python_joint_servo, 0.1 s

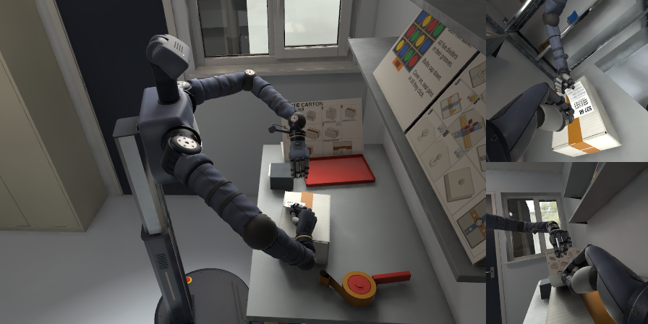R joints 63 54 -121 78 37 73 69, 430 -177 174, -20 94 -28, 67 34 66, 0, tips 15 45 122, 16 53 125, 7 45 63, -10 43 56, -22 42 51. L joints 87 26 -106 88 138 -40 -71, 476 -44 224, -6 -24 -97, 23 94 -25, 0, tips 15 -41 124, 21 -51 126, 4 -50 125, -12 -51 122, -27 -88 109. Torso joints 868. Base. Camera 155 -1136 1095, 9 82 -57, 98 -16 -8
right.servo_j([1.103, 0.934, -2.118, 1.360, 0.644, 1.278, 1.196])
right.gripper.move(0.000)
right.move_thumb(0.015, 0.045, 0.122)
right.move_index(0.016, 0.053, 0.125)
right.move_middle(0.007, 0.045, 0.063)
right.move_ring(-0.010, 0.043, 0.056)
right.move_little(-0.022, 0.042, 0.051)
left.servo_j([1.510, 0.451, -1.859, 1.540, 2.412, -0.706, -1.241])
left.gripper.move(0.000)
left.move_thumb(0.015, -0.041, 0.124)
left.move_index(0.021, -0.051, 0.126)
left.move_middle(0.004, -0.050, 0.125)
left.move_ring(-0.012, -0.051, 0.122)
left.move_little(-0.027, -0.088, 0.109)
torso.move(0.868)
base.move(0.000, 0.000, 0.000)

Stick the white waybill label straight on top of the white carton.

right.servo_j([1.102, 0.922, -2.120, 1.337, 0.632, 1.298, 1.204])
right.move_thumb(0.024, 0.075, 0.106)
right.move_index(0.029, 0.009, 0.091)
right.move_little(-0.021, 0.041, 0.052)
left.servo_j([1.484, 0.417, -1.864, 1.523, 2.395, -0.678, -1.235])
left.move_thumb(0.015, -0.044, 0.123)
left.move_index(0.021, -0.048, 0.125)
left.move_middle(0.004, -0.049, 0.125)
